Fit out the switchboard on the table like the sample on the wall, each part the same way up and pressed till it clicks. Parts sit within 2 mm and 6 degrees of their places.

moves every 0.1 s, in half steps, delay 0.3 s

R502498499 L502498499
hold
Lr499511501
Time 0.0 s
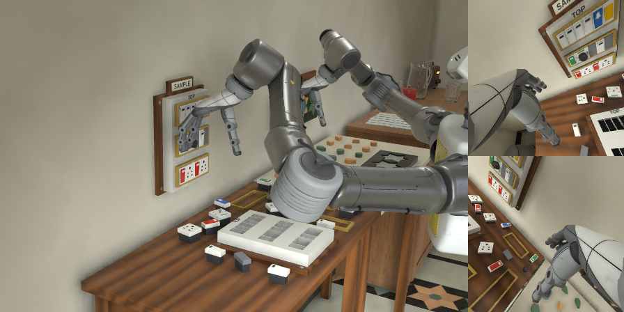C517 R555602675500600500404500526104t509490633i525612635m507613635r489613631e629588730 L490592568500600500596500474104t509510633i525388635m507387635r489387631e535584485

Lr499545493
Li501500500r500563468
Lr501552444
Lr502523451
hold
Lr500500492
Lr500500497
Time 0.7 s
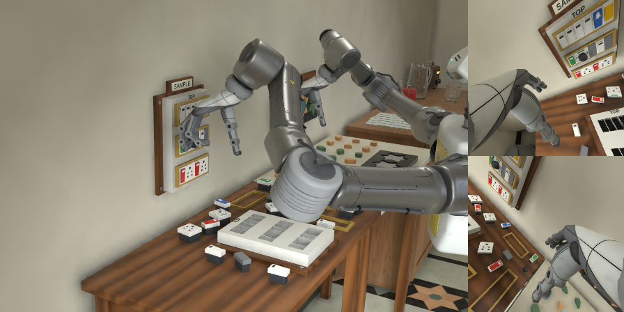C517 R555602675500600500404500526104t509490633i525612635m507613635r489613631e629588730 L490592568500600500596500474104t509510633i526388635m507387635r488452599e535584485

hold
Rr500489501
Rr499455493
Ri501500500r499437468
Rr500448443
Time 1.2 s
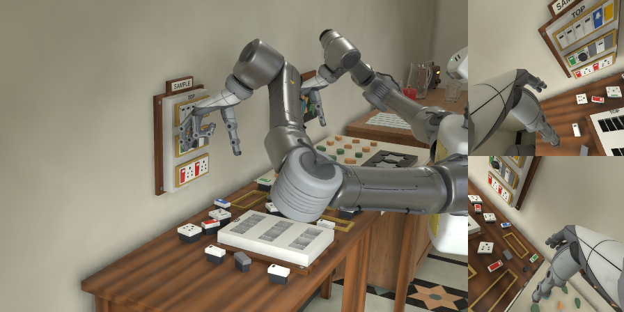C517 R555602675500600500404500526104t509490633i525612635m507613635r489613631e629588730 L490592568500600500596500474104t509510633i526388635m507387635r489456571e535584485

Rr500477450
hold
Rr501500492
Rr501500498
hold
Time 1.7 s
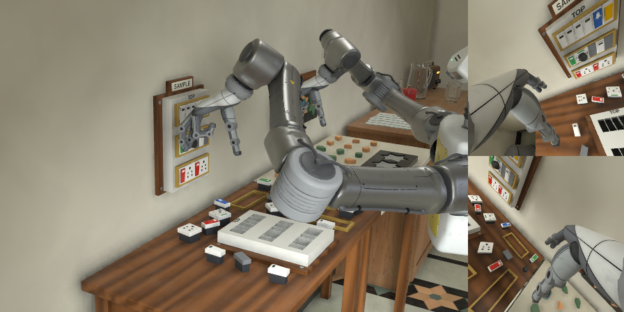C517 R555602675500600500404500526104t509490633i526612635m507613635r488543575e629588730 L490592568500600500596500474104t509510633i526388635m507387635r489456571e535584485

R501496498 L501500498
R501492498e496496499 Le500500500
R501488498e498492499 Le499498498
R504486499e498490501 Le499496498
R504484499e498488501 Le499496498
R501482498e496484499 Le499496498
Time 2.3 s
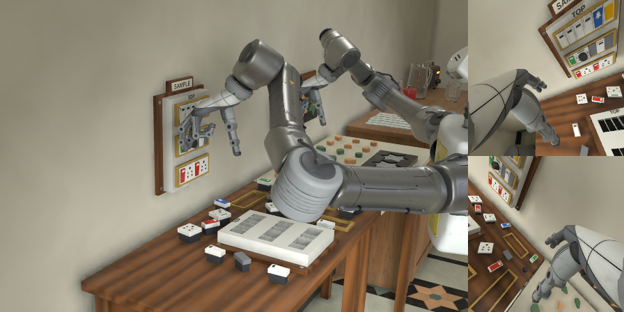C517 R555601675500600500404500526104t509490633i526612635m507613635r489543571e629588730 L490593568500600500596500474104t509510633i526388635m507387635r489456571e535584484

R501478498e496482499 Le499494498
R501474498e496478499 Le499492496
R502472499e498476501 Le499492496
R502470499e498474501 L504500499e501490496
R502468499e498472499 Le498490494
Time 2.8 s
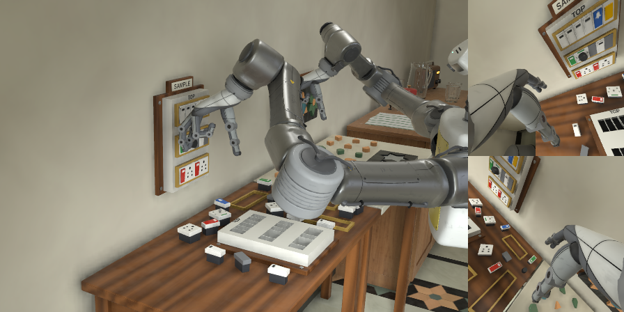C517 R555596675500600500404500526104t509490633i526612635m507613635r489543571e629583730 L490593568500600500596500474104t509510633i526388635m507387635r489456571e535582483

R501466498e496470499 Le501488496
R501464498e496470499 Le501488496
R504462499e496470499 Le501490496
R504458499e496466499 Le501488496
R501458498e496464499 Le501486496
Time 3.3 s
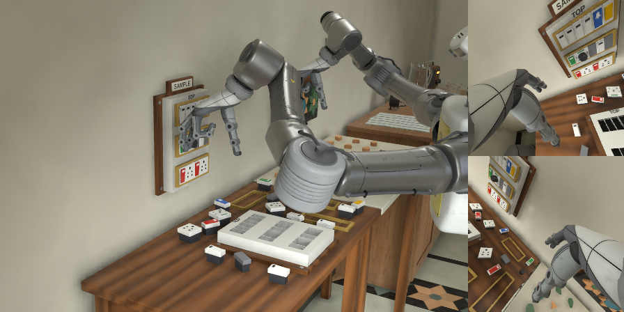C517 R555588675500600500404500526104t509490633i526612635m507613635r489543571e629575730 L490593568500600500596500474104t509510633i526388635m507387635r489456571e535579482

R501462498e494468500 Le501488496
R502460499e496464499 Le501486496
R502456499e496460499 Le503484495
R504452499e496458499 Le503484495
R503452497e496456499 Le503484495
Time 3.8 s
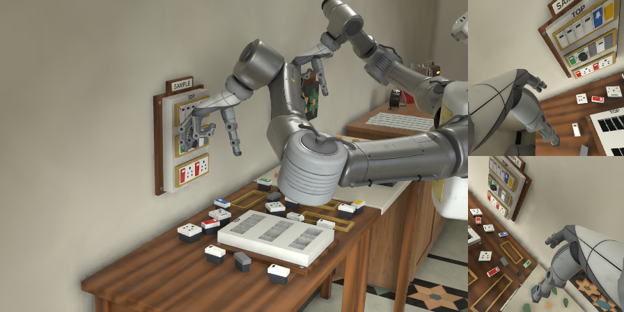C517 R555577675500600500404500526104t509490633i526612635m507613635r489543571e629566729 L490593568500600500596500474104t509510633i526388635m507387635r489456571e536575480

R501454498e498456499 Le503484497
R501460498e496464499 Le503486497
R502460499e496466499 Le503486497
R502462499e498464501 Le503484497
R504458499e498462499 Le504484499
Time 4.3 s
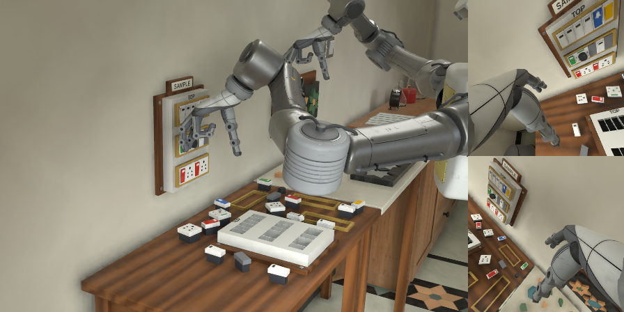C517 R555565675500600500404500526104t509490633i526612635m507613635r489543571e629554729 L490593568500600500596500474104t509510633i526388635m507387635r489456571e537570478

R504458499e496462499 Le504486499
R501458498e496462499 Le504484499
R501458498e496462499 Le504484499
R502458499e496464499 Le504486499
R502460499e496464499 Le504486501
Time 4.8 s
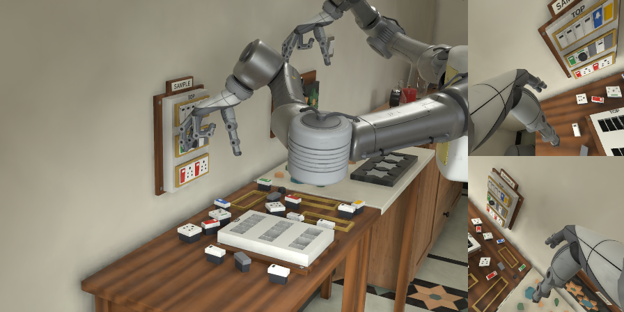C517 R556555675500600500404500526104t509490633i526612635m507613635r489543571e629543729 L490593568500600500596500474104t509510633i526388635m507387635r489456571e538565477

R503458497e496460499 Le504484501
R503456497e498458499 Le504482501
R504458499e496464499 Le504484501
R502460499e496464499 Le504486501
R501462498e496464499 Le504486501
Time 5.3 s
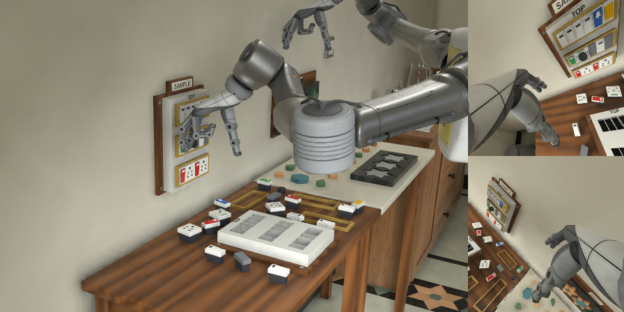C517 R555544675500600500404500526104t509490633i526612635m507613635r489543571e629532729 L490593568500600500596500474104t509510633i526388635m507387635r489456571e540561476

R501462498e496466499 Le504486501
R504464499e496468499 Le505486503
R504468499e498468501 Le505484503
R502470499e500468500 Le507484502
R502472499e498472501 Le505486503
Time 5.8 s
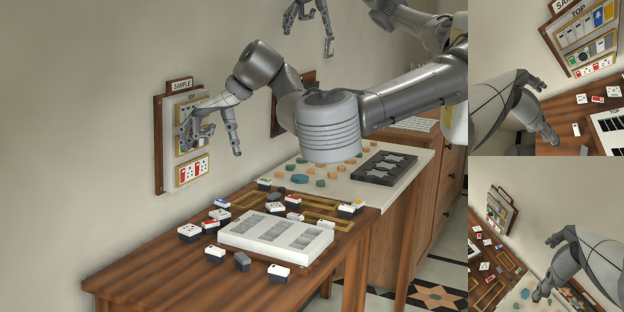C517 R555533675500600500404500526104t509490633i526612635m507613635r489543571e629522729 L490593568500600500596500474104t509510633i526388635m507387635r489456571e541556476

R501474498e496476499 Le503488503
R503476497e496482499 L501498498e503492503
R501478498e496484499 Le501492504
R502482499e496486499 Le501494502
R504484499e496490499 Le501496504
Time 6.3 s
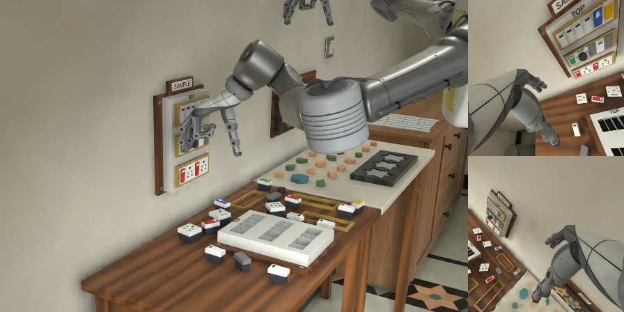C517 R555526675500600500404500526104t509490633i526612635m507613635r489543571e629513730 L490593568500600500596500474104t509510633i526388635m507387635r489456571e543552476

R504488499e496494499
R503492497e496496499 L502496499
R501494498
hold
hold
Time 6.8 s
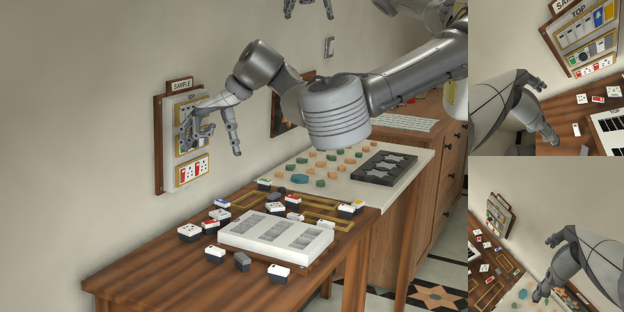C517 R555523675500600500404500526104t509490633i526612635m507613635r489543571e629510730 L490593567500600500596500474104t509510633i526388635m507387635r489456571e544550476

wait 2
R505498494498502501500
R502502487492502500500e500498500
R501504477483504499500e500498500
R502506466477508499500e498498499
R501508456470512498500e496502499
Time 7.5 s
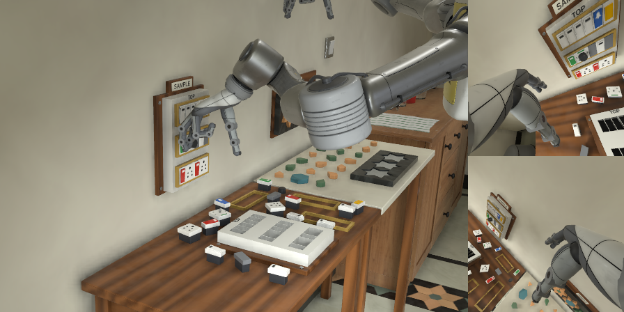C517 R555522675500600499404500527104t509490633i526612635m507613635r489543571e629509730 L490592568500600500596500474104t509510633i526388635m507387635r489456571e544550476

R501508448463514494500e498496499
R503506441454518493500e499496498
R506504436447524489500e502498499
R507500431440530482500e502494499
R505494427435534478500e502494499
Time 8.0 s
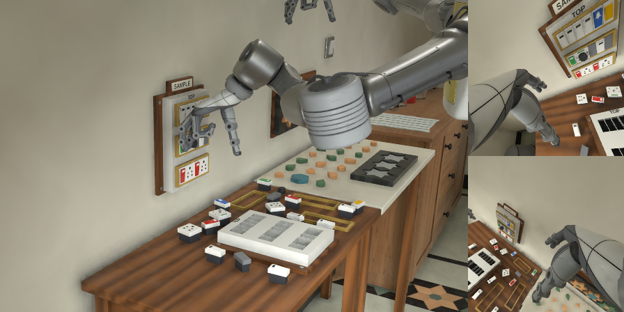C517 R555525664501597476406510534104t509490633i526612635m507613635r489543571e629508730 L490592568500600500596500474104t509510633i526388635m507387635r489456571e544550476

R503488428429540471500e504496501
R500480431423548465500e504496499
R496474437420554455500e507496502
R488470445417558448500e504496501
R478468454415564438500e504494501
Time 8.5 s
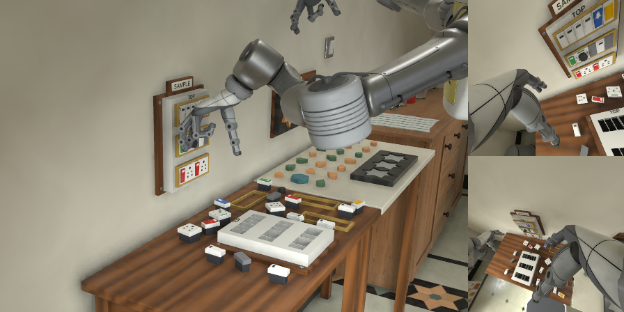C517 R556523644502569427424548543104t509490633i526612635m507613635r489543571e631506730 L490592568500600500596500474104t509510633i526388635m507387635r489456571e544550476

R469468467410568431500e506496500
R457472484410572423500e504498501
R448480499408574417500e502502501
R441494513408576411500e500502500
R436512530407578405500e500500500
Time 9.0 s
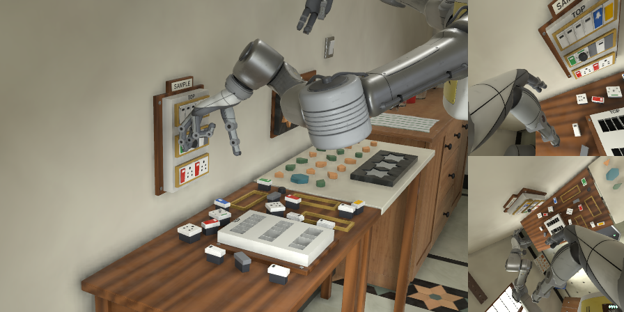C517 R549513629469506405483598511104t509490633i526612635m507613635r489543571e633504730 L490592568500600500596500474104t509510633i526388635m507387635r489456571e544550476

R435530540406578403500
R438550550407580405500
R444570558409582406500
R455586566412582409500
R468600568415584413500
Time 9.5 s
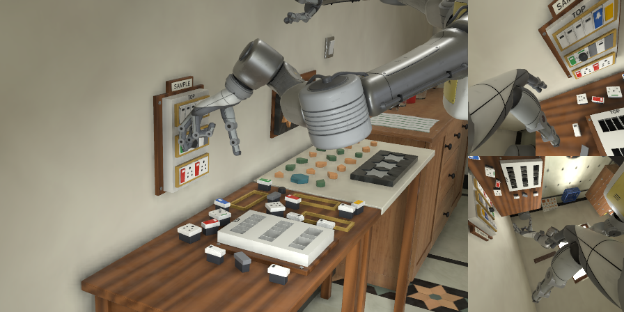C517 R530514637410497456535557425104t509490633i526612635m506613635r489543571e633503730 L490592568500600500596500474104t509510633i526388635m507387635r489456571e544550476

R483612570421586419500
R500620569428586426500
R516624566436586432500e491506498
R528622565446586437500e489498499
R539612559457582446500e489496499
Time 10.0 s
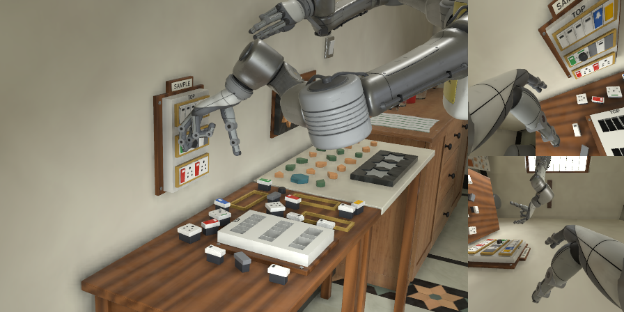C517 R519540656421561505473472408104t509490633i526612635m506613635r489543571e633502730 L490592568500600500596500474104t509510633i526388635m507387635r489456571e544550476

R548602555465576454500e489498497
R553592551473570460500e489498497
R554578547479562465500e489498497
R551564539485554471500e489500497
R547550530491544478500e489500497
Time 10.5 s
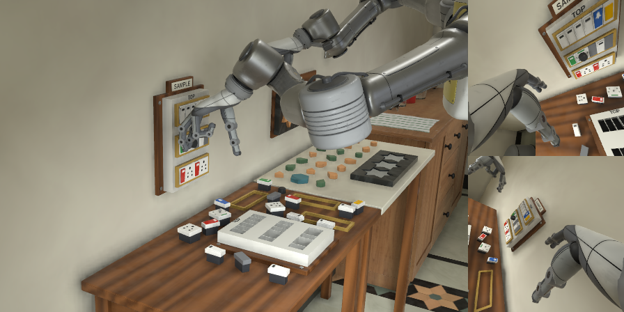C517 R530576675475597506405477480104t509490633i526612635m506613635r489543571e632503729 L490593568500600500596500474104t509510633i526388635m507387635r489456571e544550476

R539538524497534482500e486500496
R525524515498522488500e489500497
R515512508500512494500e491500498
R509504502
hold
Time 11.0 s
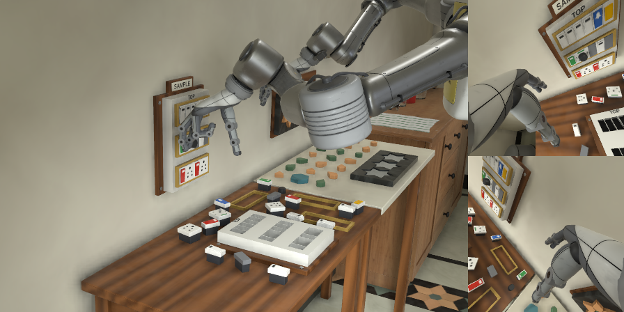C517 R541590683497600500402497521104t509490633i526612635m506613635r489543571e631503729 L490592568500600500596500474104t509510633i526388635m507387635r489456571e544550476

hold
R501498498500500500500
hold
hold
R503496497
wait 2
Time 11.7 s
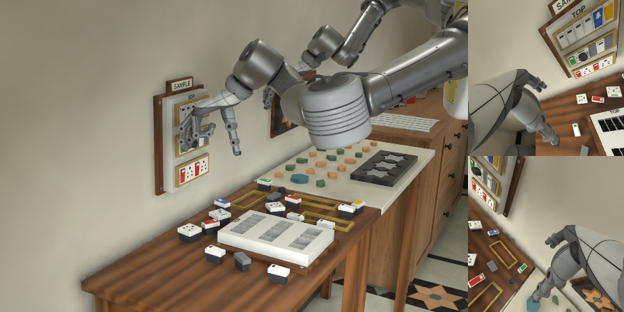C517 R543592684500600500404500527104t509490633i526612635m506613635r489543571e631503729 L490592568500600500596500474104t509510633i526388635m507387635r489456571e544550476

L504500499t500498501i500501500
L503508510500494500500t501494501i500504501m500504500
L503518524500486500500t501491501i500507501m500507500
R502498499 L504536549500476500500t502490500i500510500m500510500
L507556573500464500500i500511500m500511500
L509574593501450502500i500509499m500511500
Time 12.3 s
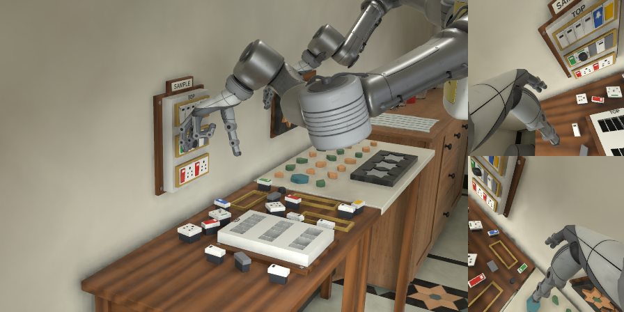C517 R543592684500600500404500527104t509490633i526612635m506613635r489543571e631503729 L490593568500600500597500475103t509508633i526389635m507388635r489456571e543551477

L510586610499440502500t500498499i500504500m500505500e491574664
L512592617498436501500t501497500i500504500m500505500e502566681
L512592617499434502500t501495500e520556686
L512590609499440502500e535542678
L512588595501450502500t500496500i500502500m500502500e544526662
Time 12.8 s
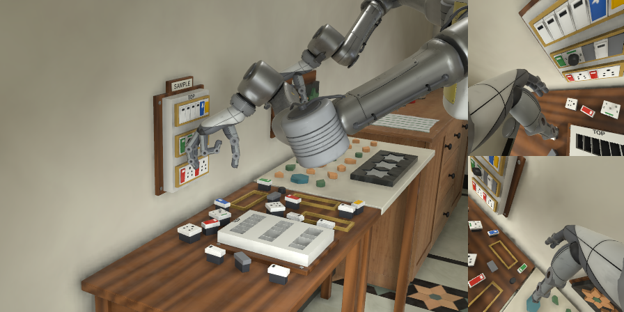C517 R543592684500600500404500527104t509490633i526612635m506613635r489543571e631503729 L491610589501600500599499513077t511498634i526404635m506404635r489456571e540567506

L509578570501462502500t501483500i499509500m500509499r500500498e543514629
L505564544501474504500t500496500i500501500m500502500r501500500e537506595
L504546522t500503500i500497500m500497500r500500501
L502528506501496502500r500500501
L501516498i500498500
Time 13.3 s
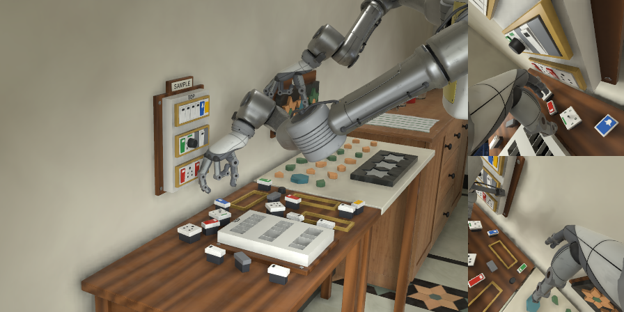C517 R544592685500600500404500527104t509490633i526612635m506613635r489543571e631503729 L494634616501600500581499559063t512488634i525409636m506409635r489456571e548577549

L501510498
L501508498
L501506498
hold
hold
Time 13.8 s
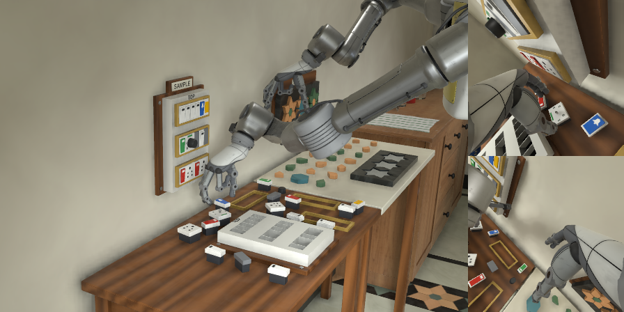C517 R543592684500600500404500527104t509490633i526612635m506613635r489543571e631503729 L494642619500600500577500564068t512491634i525407636m506407635r489456571e552578556

hold
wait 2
L503496495
L505496494
hold
hold
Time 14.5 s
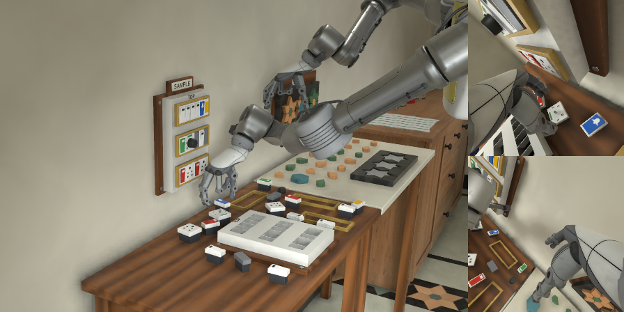C517 R543592684500600500404500527104t509490633i526612635m506613635r489543571e631503729 L494643620500600500577500564068t512491634i525407636m506407635r489456571e553578556

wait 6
L500506500t500497500i500502500m500503500
L501518502t501495500i500504500m500505500
L502528501502500499500i500504500
L501536498t501496500i500504500m500505500
L501534496t501496500i500505500m500505500
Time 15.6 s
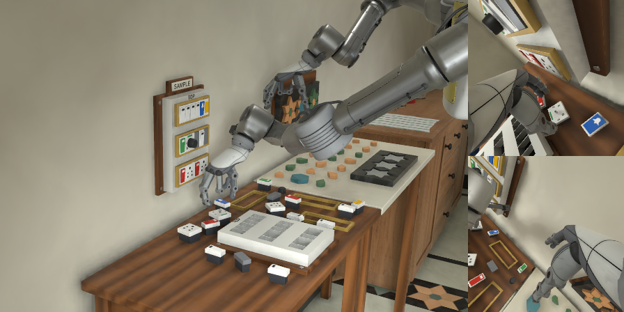C517 R544592684500600500404500527104t509490633i526612635m506613635r489543571e631503729 L494644619500600500577500564067t512491634i525407636m506407635r489456571e553579556

L501524498i500505500m500505500
L503514497t501496500i500505500m500505500
L503506497t501496500i500505500m500505500
L501502498t501496500i500505500m500505500
Lt501496500i500506500m500505500
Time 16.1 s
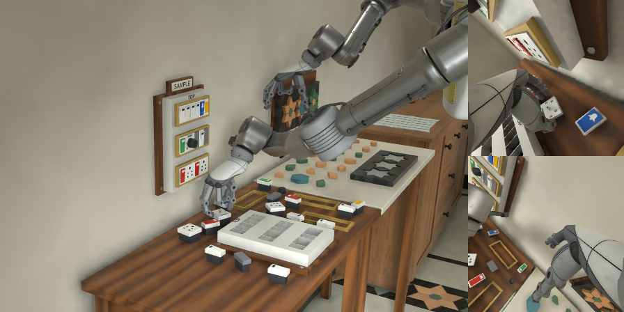C517 R543592684500600500404500527104t509490633i526612635m506613635r489543571e631503729 L494652620500600500577500564053t513484634i525415636m506415635r489456571e556580560

Lt501496500i500506500m500505500
Lt500501500i500503500m500499500
Lt501488498i500505499m500504499r500500499
Lt502476495i499510498m500510497r500500497
L503494497t503467491i498515496m500515495r500500497
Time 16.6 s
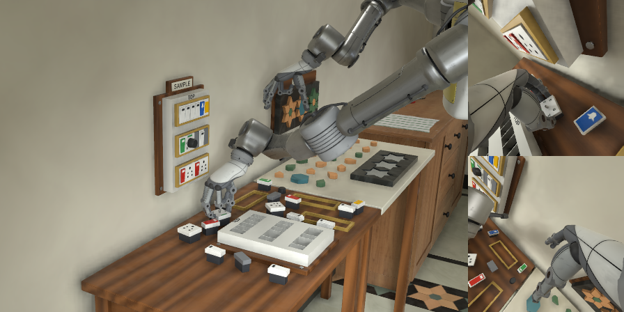C517 R543592684500600500404500527104t509490633i526612635m506613635r489543571e631503729 L494653620500600500577500564042t514480634i526422636m506422635r489456571e556581560

L503490497t503469491r500500497
L503484497t503468491i498518496m499516495r500500497
L501480498t503469491r500500497
L501480496t503468491r500500497
L501484498t503468490i498517495r500499497
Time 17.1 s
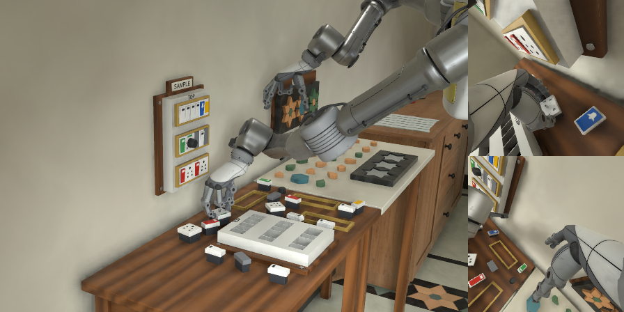C517 R543592684500600500404500527104t509490633i526612635m506613635r489543571e631503729 L494653620500600500577500564039t514477634i525423636m507422635r489456568e556581560

L501490498t503468490r500499497
Lt503468490r500499497
L503496497t503468490
Lt503468491r500499498e495492506
Lt503468491r500498499
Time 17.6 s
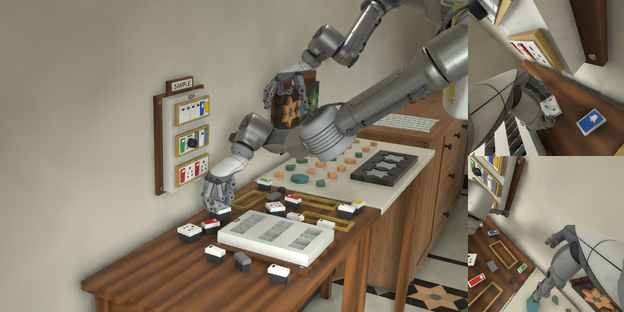C517 R543592684500600500404500527104t509490633i526612635m506613635r489543571e631503729 L494649620500600500577500564039t514478634i525423636m506423635r489455563e555580559

Lt503468490
R501500496t501504501i500498501m500498500 Lt503468490
R500506492500492500500t501507501i500494501m500495500 L505490494500508500500t503468490
R498516486500482500500t501509500i500491500m500492500 L508482491500520500500t503468491
R494536475500468500500t502510500i500492499m500490500 L510468484500538500500t502468491
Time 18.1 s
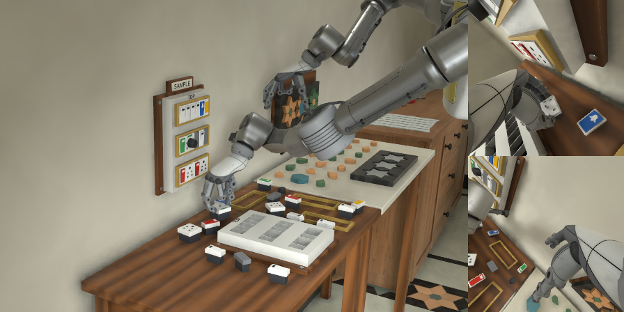C517 R543592684500600500404500527104t509490633i526612635m506613635r489543571e631503729 L494649620500600500577500564039t514478634i525423636m506423635r489453560e554579558

R490554461500454500500t502510500m500489500 L516456478500556500500t502468491
R484572448500440500500t501505500i500495499m500489500 L523458472500570500500t502468490e462490386
R480584439500428500500t501505500i500495500m500495500 L530466466500578500500t502468490e462478380
R478592434500424500500i500494500m500496500 L534478461499582498500t502468491e470474378
R479594431499424502500t500505500i500497500 L539490455501582498500t502468491e478470379
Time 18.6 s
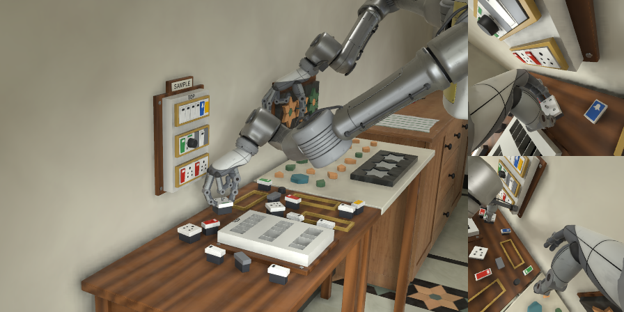C517 R542600680500600500400500504081t511503634i526600635m506601635r489543571e627507729 L496643617500600500591500541039t514478634i525423636m506423635r489453560e549580544

R482594439499428502500t501514499i500493500m500492499r500500498 L544498451501584498500t502468491e485464381
R485590450498436501500t500501500i500499500m500499500r501500500 L547498448501584498500t502468491e488454389
R489578464498452501500t499496500r500500501 L548498446501584498500t502468491e490446398
R494564475500468500500r500500501 L547498446501582498500t502468491e490436411
R498546486501484502500 L547498448502582499500t502468491m500515495e485424429
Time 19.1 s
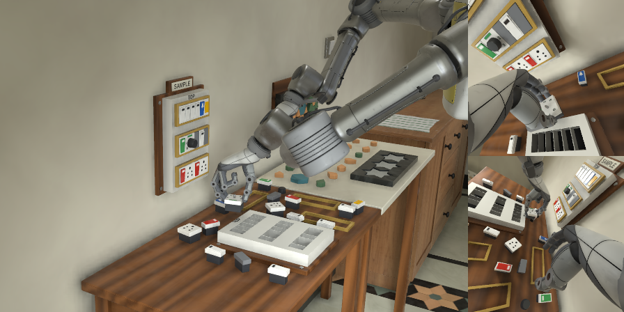C517 R536625663500600501420501440064t512512634i526593635m506592635r489544571e609520723 L505638608499600500595501468039t514478634i525423636m506423635r489453560e542573511

R501530496501494502500t500499500m500501500 L548498450501584498500t502468491
R502516499 L546498451501584498500t502468491
R502510499 L541498454501584498500t502468491
R502508499 L537500462499584498500t502468491
R500506500 L530498468499580498500t502468491
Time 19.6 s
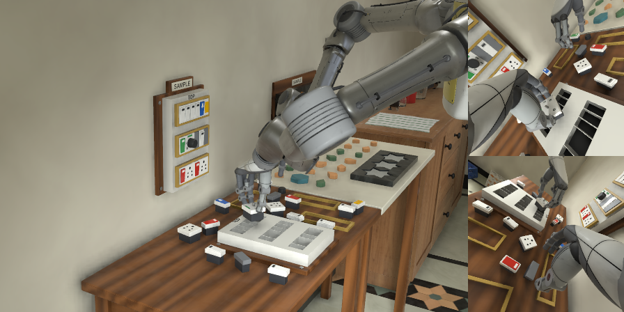C517 R534641657500600500439500421068t512509634i526593635m506593635r489543571e598530716 L518638594499600500545500411039t514478634i525424636m506423635r489453560e539556489

L520496471499572498500t502468491e450350645
L511494474499562498500t502468491e468384645
L509494481498546499500t502468491
L507496488498530499500t502468491
R503498497500500500500 L504498493498514499500t502468491
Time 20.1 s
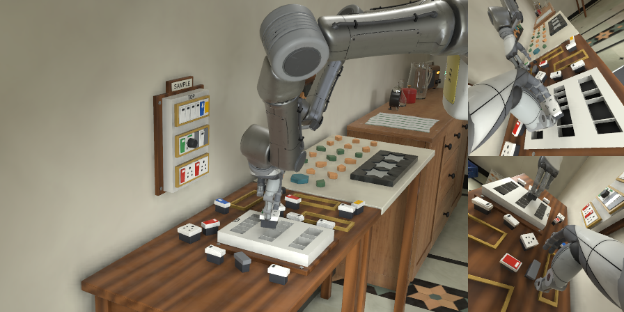C517 R534643657500600500439500421069t512508634i526593635m506593635r489543571e598532715 L527638585499600502472502404039t514478634i525424636m507423635r489453560e527522504

Lt502467491
Lt502467491
Lt502467490
Lt502467490
Lt502467490
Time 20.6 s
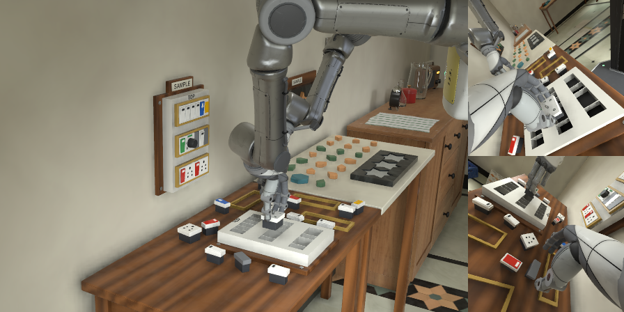C517 R534643657500600500439500421069t512508634i526593635m506593635r489543571e598532716 L528638582500600501450501413039t514478634i525424636m507423635r489453560e526512519

Lt502468490
L502500501t502468490
Lt502468490
Lt502468491
Lt502468491
L503498497t502468491
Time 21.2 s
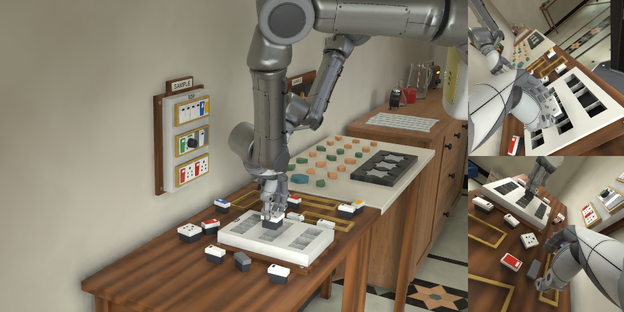C517 R534643658500600500439500421069t512508634i526593635m506593635r489543571e598532716 L528638582500600500450501413039t514478634i525424636m507423635r489453560e525512520

Lt502468490
Lt502468490
Lt501468490
Lt501468491
Lt501468491
Lt501468491
L503502497501500502500t501468490
L505506496t501468490
L503512497501500502500t501468490
L501514498t501468491
L501514498t501468491
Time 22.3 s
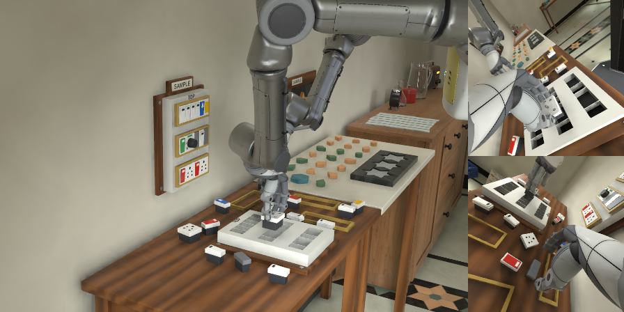C517 R534643658500600500439500421069t512508634i526593635m506593635r489543571e598532716 L529638582500600500450500413039t514478634i525424636m507423635r489453560e526513519

L501514498t501468491
L502518499t501468490
L504520499t501468490
L504520499t501468490
L501514498t501468491
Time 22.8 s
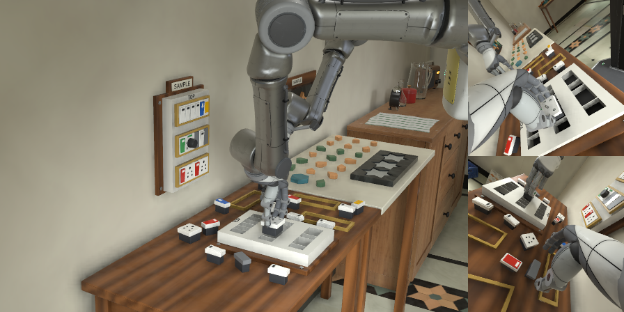C517 R534643658500600500439500421069t512508634i526593635m506593635r489543571e598532716 L529642582499600501450500413039t514478634i525424636m507423635r489453560e525517518

L501506498t501468491
Lt501468491
Lt501468490
Lt501468490
R502502499t501503500i500496500m500497500 Lt500481496i499509498m500509497
